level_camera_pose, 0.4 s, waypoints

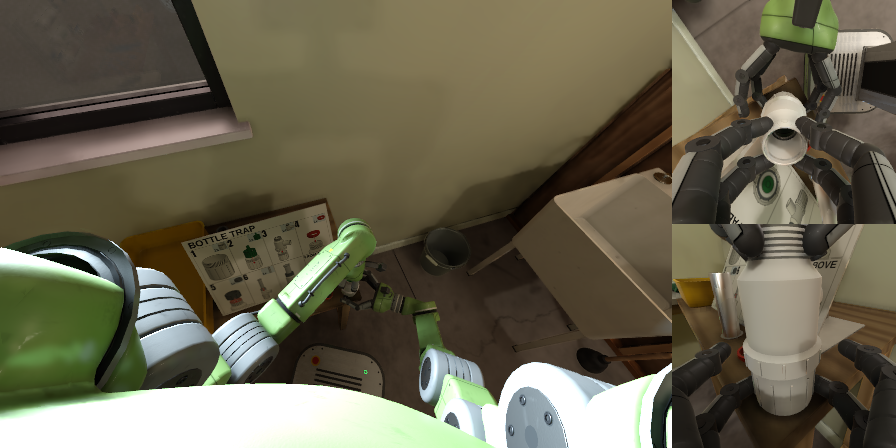R 48 840 263, -92 14 37, 38 -1 93, 98, tips 19 -56 146, 18 58 146, -18 32 146, -18 -33 146. L 45 739 263, 0 100 0, -24 0 -97, 19, tips 20 17 145, 18 -17 145, -18 -15 145, -18 17 145. Base. Camera 1670, 0 85 53, 100 0 0
R512710316408514537538499593098t500500500i500500500m500500500r500500500 L511685316500600500476500403019t500500500i500500500m500500500r500500500 B500500500

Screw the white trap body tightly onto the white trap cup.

R512710316408514537537500593098t500499500m500452476r500549477 L511684316500600500409500458004t499484493i500525488m500522489r500478490
